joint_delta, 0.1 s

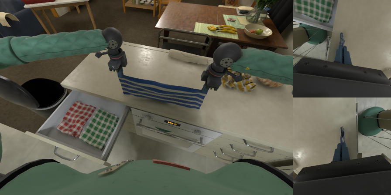R joints 67 70 -75 139 -101 91 -8, 505 -294 1100, 1 0 -100, -97 26 -1, 2. L joints 81 48 -88 124 82 -89 -29, 619 143 1099, 0 -1 -100, 97 -26 0, 3. Torso joints 829. Base. Head 0 55. Camera 129 -1 1580, 57 0 -82, 0 -100 0

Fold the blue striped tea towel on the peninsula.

R491500496498489493499498 L493499496498492504499500 B500500500
